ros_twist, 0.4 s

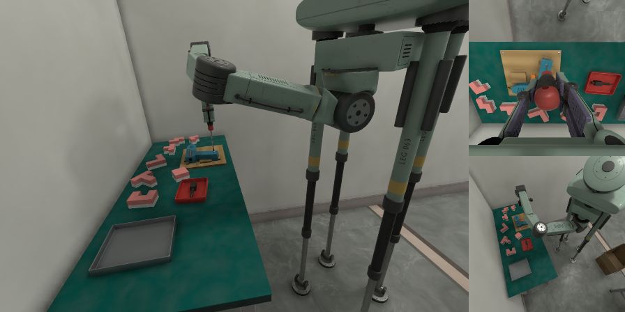R 347 -495 211, 0 0 -100, 54 84 0, 31. Base. Camera 828 260 414, -57 -72 -41, -76 65 -7

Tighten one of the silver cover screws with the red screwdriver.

twist: {linear: {x: -0.002, y: -0.003, z: 0.005}, angular: {x: 0.00, y: 0.01, z: -1.93}}
gripper: {position: 0.023}
cmd_vel: {linear: {x: 0.000, y: 0.000}, angular: {z: 0.000}}
